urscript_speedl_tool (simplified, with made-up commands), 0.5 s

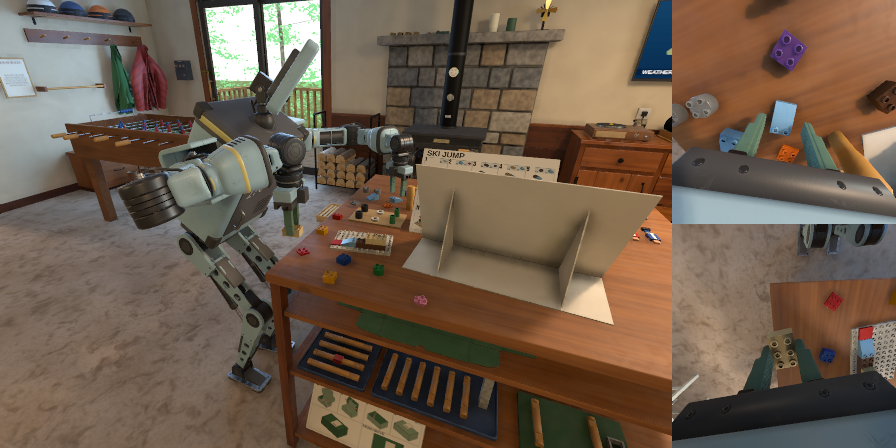R -116 391 802, 1 100 1, 22 -1 97, 30. L 260 496 1364, -1 100 1, 56 1 -83, 50. Base. Camera 540, 0 43 90, 100 0 0

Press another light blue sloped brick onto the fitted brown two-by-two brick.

right: speedl(in_tool([0.000, 0.000, 0.000, 0.00, 0.00, 0.00]), a=5)
right: rq_move(254)
left: speedl(in_tool([-0.007, -0.001, 0.028, 0.00, 0.00, 0.00]), a=5)
left: rq_move(140)
set_base([0.000, 0.000, 0.000])
